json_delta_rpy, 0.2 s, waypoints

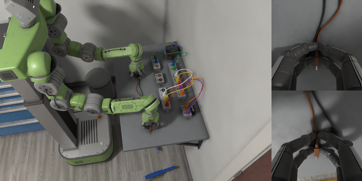R 540 -318 15, 0 0 -100, 98 -21 0, 2, tips 18 -9 147, 18 10 147, -18 13 147, -18 -13 147. L 514 58 14, 0 0 -100, -98 -18 0, 0, tips 18 6 143, 18 -4 142, -18 -11 145, -18 11 145. Base. Camera 440 -899 1246, 3 56 -82, 99 -14 -6

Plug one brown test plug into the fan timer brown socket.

{"right": {"position": {"x": -0.4, "y": -0.3, "z": -1.9}, "rotation": {"roll": 0.1, "pitch": 0.1, "yaw": 0.0}, "grip": 0.00, "thumb": {"thumb_x": 0.0, "thumb_y": 5.0, "thumb_z": 0.0}, "index": {"index_x": 0.0, "index_y": -6.0, "index_z": 0.0}, "middle": {"middle_x": 0.0, "middle_y": -0.4, "middle_z": -0.4}, "ring": {"ring_x": 0.0, "ring_y": 0.7, "ring_z": -0.4}}, "left": {"position": {"x": -0.3, "y": -0.1, "z": -1.4}, "rotation": {"roll": 0.0, "pitch": 0.1, "yaw": 0.0}, "thumb": {"thumb_x": 0.0, "thumb_y": -15.0, "thumb_z": -8.0}, "index": {"index_x": 0.0, "index_y": 20.1, "index_z": -11.1}, "middle": {"middle_x": 0.0, "middle_y": 30.0, "middle_z": -16.4}, "ring": {"ring_x": 0.0, "ring_y": -31.0, "ring_z": -17.0}}, "base": {"forward": 0.0, "left": 0.1, "turn_left": 0.0}}
